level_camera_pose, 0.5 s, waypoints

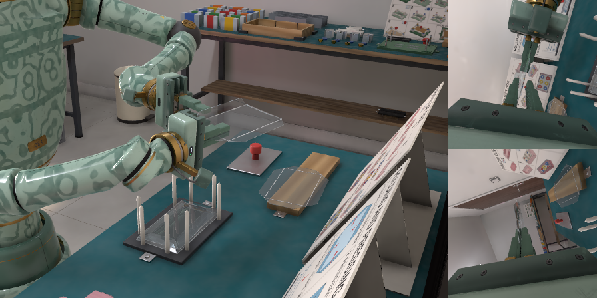R 3 370 920, 67 1 74, -7 100 5, 0. L -34 363 982, 73 7 -68, -6 100 3, 16. Base. Camera 583, 1 41 91, 100 -2 0
R501593480567501574493600505000 L491591495573507432494600503016 B500500500

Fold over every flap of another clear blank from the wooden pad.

R501593480567501574493600504000 L496592491573507432494600503016
